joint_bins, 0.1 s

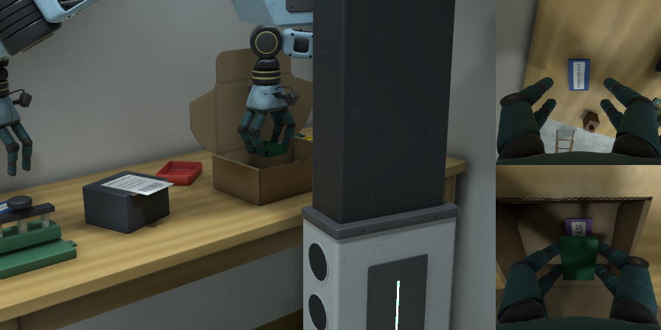R joints 29 19 -66 102 35 -97 -39, 349 -25 893, -1 0 -100, -26 96 0, 45, tips 19 -30 131, 19 31 131, -19 31 131, -19 -30 131. L joints 23 59 -30 71 64 -77 36, 448 500 899, 0 0 -100, -78 -62 0, 71, tips 19 43 131, 19 -44 131, -19 -43 131, -19 43 131. Torso joints 842. Base. Camera -956 578 1274, 88 -38 -28, -40 -92 -2

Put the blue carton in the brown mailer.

126 127 126 121 126 135 126 69 128 128 128 128 128 128 128 128 128 128 128 128 128 128 128 128 128 128 128 163 128 128 128 128 128 128 128 128 128 128 128 128 128 128 128 128
